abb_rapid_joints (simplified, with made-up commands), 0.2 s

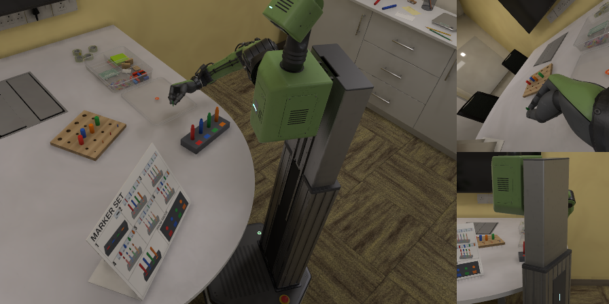R joints -31 58 52 66 137, 304 -507 148, 46 86 -21, 86 -49 -14, 0, tips 15 39 125, 16 54 126, 6 44 67, -10 42 59. Torso joints 764. Base. Camera 532 883 1247, -24 -67 -70, -96 26 8
MoveAbsJ [-31.4,57.8,51.7,65.9,137.3], v10, fine, tool0;
g_MoveTo 0.0;
Set_thumb [15.2,38.7,124.7];
Set_index [16.5,54.3,126.1];
Set_middle [6.1,43.9,66.8];
Set_ring [-10.0,41.9,59.3];
Set_torso [763.7];
Set_base [0.0,0.0,0.0];

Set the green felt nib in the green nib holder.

Set_thumb [15.9,43.8,122.6];
Set_index [17.3,49.1,124.5];
Set_middle [6.1,43.9,66.9];
Set_ring [-10.0,41.8,59.4];
Set_base [-23.1,-0.2,1.2];
